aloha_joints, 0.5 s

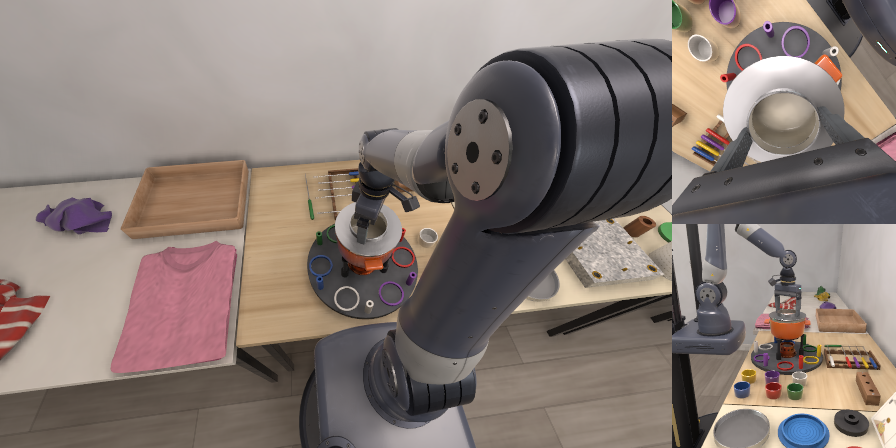R joints -3 15 109 0 55 -57, 390 18 226, 0 0 -100, -87 50 0, 95. Torso joints 549. Base. Head -7 54. Camera 13 145 764, 58 -7 -81, -12 -99 0
[-0.050, 0.268, 1.900, 0.003, 0.968, -0.999, 0.86, 0.549, 0.000, 0.000, 0.000, -0.120, 0.950]

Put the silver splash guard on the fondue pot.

[-0.050, 0.279, 1.909, 0.003, 0.948, -0.999, 0.75, 0.549, 0.000, 0.000, 0.000, -0.121, 0.949]
